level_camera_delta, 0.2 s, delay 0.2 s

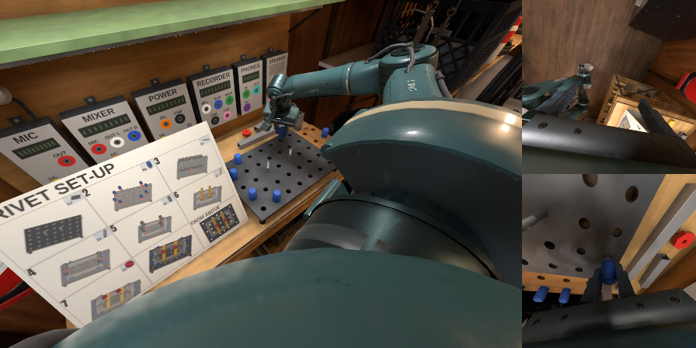R 80 465 633, 13 94 32, -93 1 37, 24. L -387 339 -150, 0 100 1, -70 -1 71, 110. Base. Head -49 48. Camera 552, 0 75 67, 100 0 0

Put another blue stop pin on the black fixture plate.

R498500498500500500476 L500500500 B500500500
